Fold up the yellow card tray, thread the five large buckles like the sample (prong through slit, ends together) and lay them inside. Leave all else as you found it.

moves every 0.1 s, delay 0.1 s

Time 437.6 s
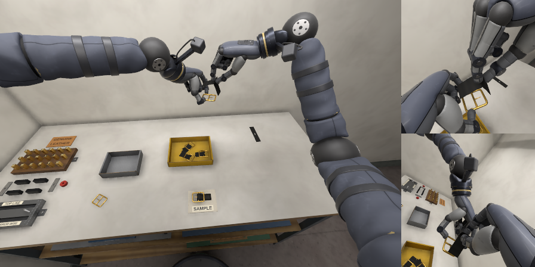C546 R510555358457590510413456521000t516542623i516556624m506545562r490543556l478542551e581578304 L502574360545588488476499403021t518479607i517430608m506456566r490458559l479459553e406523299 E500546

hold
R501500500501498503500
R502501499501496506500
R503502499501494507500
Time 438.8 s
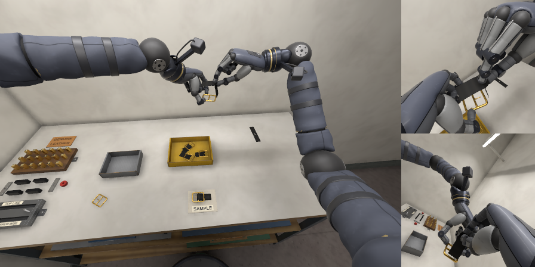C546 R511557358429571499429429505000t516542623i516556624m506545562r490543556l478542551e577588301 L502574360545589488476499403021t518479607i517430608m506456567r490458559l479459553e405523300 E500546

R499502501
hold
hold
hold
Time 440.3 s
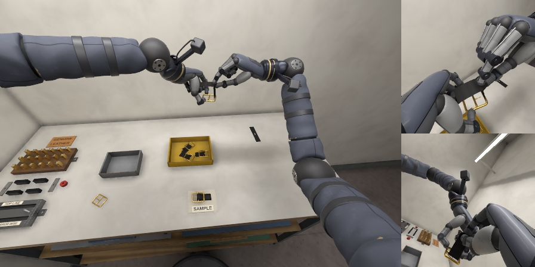C546 R511559358419559497441420504000t516542623i516556624m506545562r490543556l478542551e573594299 L502574360545589488476499403021t518479607i517430608m506456567r490458559l479459553e405523299 E500546

R500500499
hold
hold
R500501500500500503500
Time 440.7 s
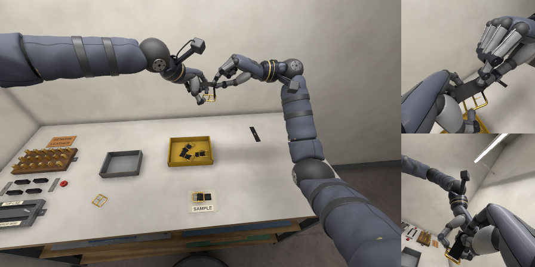C546 R510559358419558497441419504000t516542623i516556624m506545562r490543556l478542551e573595299 L502574360545588488476499403021t518479607i517430608m506456567r490458559l479459553e406523299 E500546

R501502500500501505500
R500504500500500504500
R500504500500500501500
R501505500500500498500
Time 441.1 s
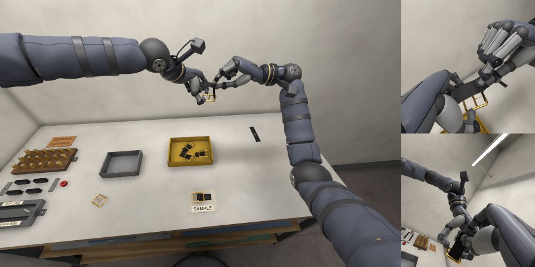C546 R510560358416554497446416504000t516542623i516556624m506545562r490543556l478542551e572597298 L502574360545589488476499403021t518479607i517430608m506456567r490458559l479459553e405523299 E500546

R502504499499501495500
R502502499499502492500
R501500499499502490500
R501500499498502490500
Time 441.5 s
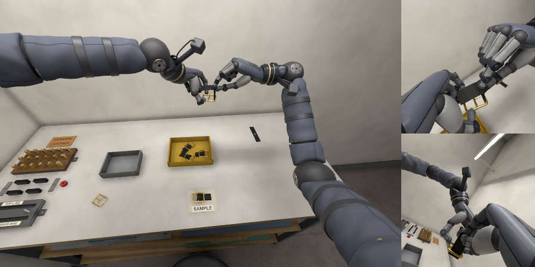C546 R511562358421561498439421506000t516542623i516556624m506545562r490543556l478542551e574596298 L502574360545589488476499403021t518479607i517430608m506456567r490458559l479459553e405523299 E500546

R501499500498502490500
R500500500498503489500
R499500500498503489500
R499501499498503490500
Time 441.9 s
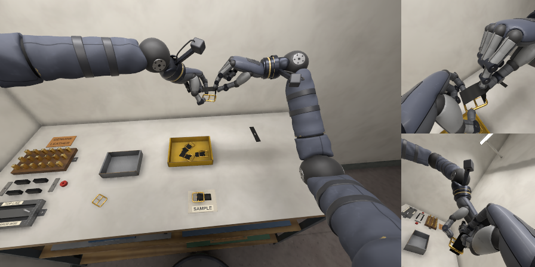C546 R512562358432573498427432511000t516542623i516556624m506545562r490543556l478542551e577591299 L502574360545588488476499403021t518479607i517430608m506456567r490458559l479459553e406523299 E500546

R499500499499502490500
R499500499498502489500
R499500500498503489500
R498501500498503489500
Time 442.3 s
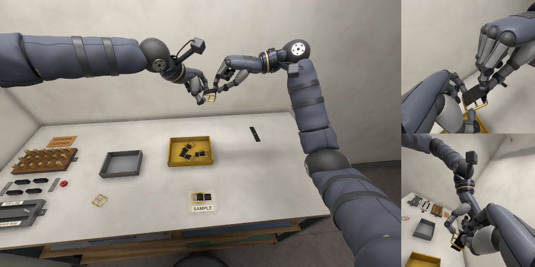C546 R512563358444583498418445515000t516542623i516556624m506545562r490543556l478542551e579587301 L502574360545589488476499403021t518479607i517430608m506456567r490458559l479459553e405523299 E500546

R498501500499502489500
R498501500498501489500
R499501500498501490500
R498501500498501490500
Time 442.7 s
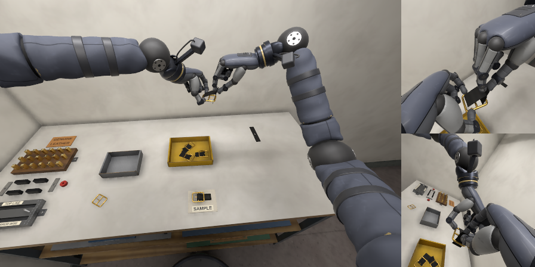C546 R512564358458591497410460519000t516542623i516556624m506545562r490543556l478542551e580581304 L502574360545589488476499403021t518479607i517430608m506456567r490458559l479459553e405523300 E500546

R498501500498500491500
R499500500499500495500
R500500499499500498500
hold
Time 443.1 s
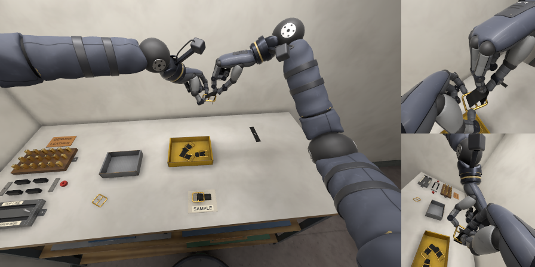C546 R511564358468595495407469520000t516541623i516556624m506545562r490543556l478542551e579576306 L502574360545588488476499403021t518479607i517430608m506456567r490458559l479459553e406523299 E500546

R500499500
hold
R499501500500500499500
R497504501499501496500
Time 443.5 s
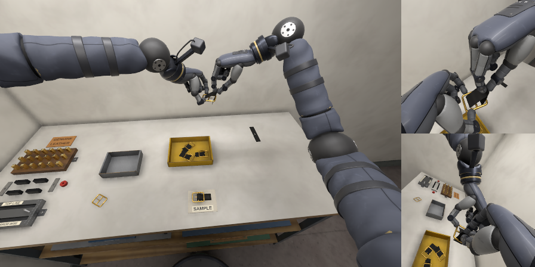C546 R511564358468595495407470520000t516541623i516556624m506545562r490543556l478542551e578576306 L502574360545589488476499403021t518479607i517430608m506456567r490458559l479459553e405523299 E500546

R496506501500501498500
R495506500503501502500
R496506499506501507500
R499506498507500511500
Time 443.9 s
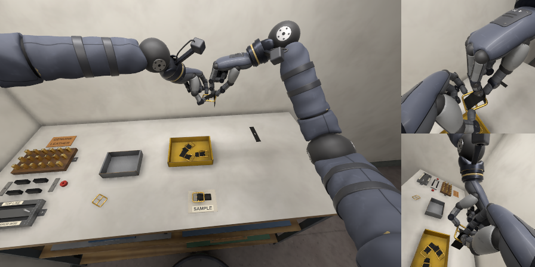C546 R510567358468595497407469521000t516541623i516556624m506545562r490543556l478542551e578577306 L502574360545588488476499403021t518479607i517430608m506456567r490458559l479459553e406523299 E500546

R501505498505500510500
hold
R500500500501500501500
hold
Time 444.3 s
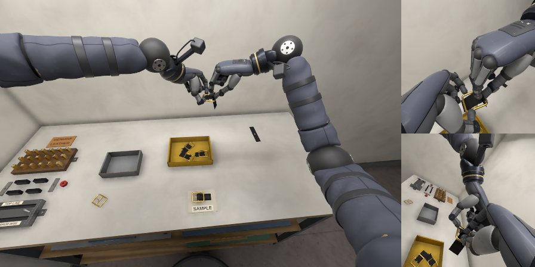C546 R509568358458591503411458519000t516541623i516556624m506545562r490543556l478542551e580584302 L501574360545589488476499403021t518479607i517430608m506456567r490458559l479459553e405523299 E500546

hold
hold
R499499500t500505498i501494498m500500501r500500501l500500501
Rt499498500i500500499m500498504r500499504l501499503
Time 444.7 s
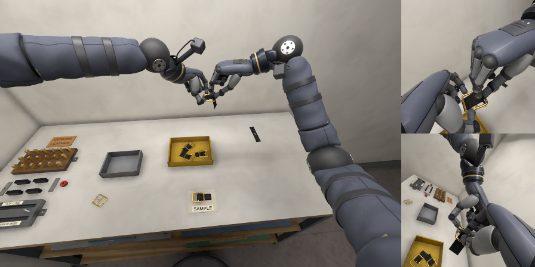C546 R509568358458591504411458519000t516541623i516556624m506545562r490543556l478542551e580584302 L502574360545588488476499403021t518479607i517430608m506456567r490458559l479459553e405523299 E500546

R499498500t499490501i499507501m500499506r500498508l501498507
R499498500t499487501i499509501m500499506r500499506l500499504
R500497499i499508501m500500504r500500502l500499502
R501496499r500500502l500500502
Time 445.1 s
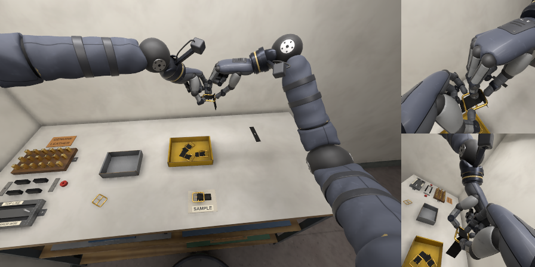C546 R509567358458591504411458519007t515531624i515563625m507544569r490541563l478540556e580584302 L502574360545588488476499403021t518479607i517430608m506456567r490458559l479459553e406523299 E500546

R503493499m500500502
R506491498502501499500m500500502r500500502
R512492493511503496500m500500502r500500502l500500501
R517494488521504493500m500500502r500499501
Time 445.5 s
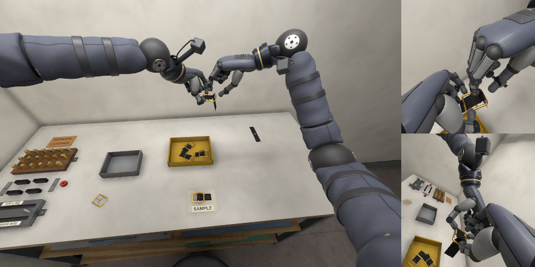C546 R511564358460591507411459518011t515528624i515565625m507544572r490541565l478540558e580582303 L502574360545588488476499403021t518479607i517430608m506456567r490458559l479459553e406523299 E500546

R516499486525505492500m500500502r500499501 L501499499
R511503486526506491500
R506507487526506491500
R502510488526505491500
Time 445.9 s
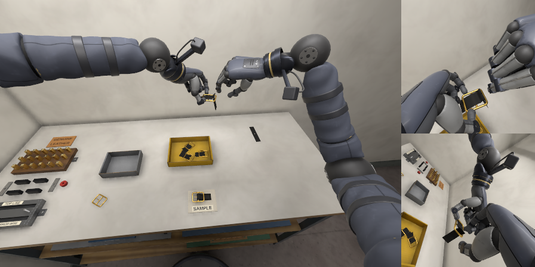C546 R517564354473586544407465512011t515528624i515566625m507543574r490540566l478540559e590586296 L502574360545589488476499403021t518479607i517430608m506456567r490458559l479459553e405523300 E500546

R501513489526505491500
R500514490526506491500
R499514490526506491500
R498514491526505491500
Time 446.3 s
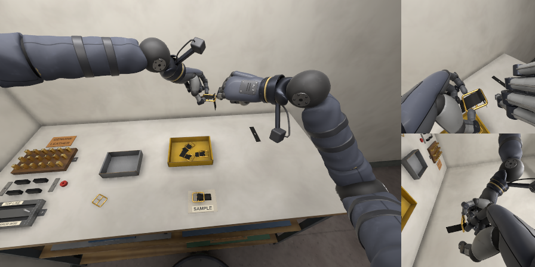C546 R518569350489564576404475508011t515528624i515566625m507544574r490540566l478540559e597594287 L502574360545588488476499403021t518479607i517430608m506456567r490458559l479459553e406523300 E500546

R496515492527505491500
R495515493527506491500
R495515494526506491500
R495515496526506491500
